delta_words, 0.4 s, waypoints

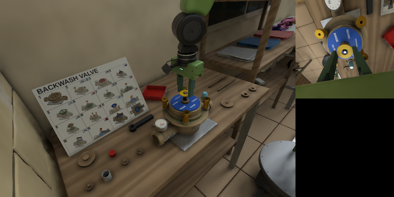R 113 352 517, 0 100 0, -60 0 80, 43. Base. Camera 529, -6 57 82, 99 11 0

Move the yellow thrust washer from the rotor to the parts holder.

R left 60 up 3 near 17 cw 22 close 7 B500500500
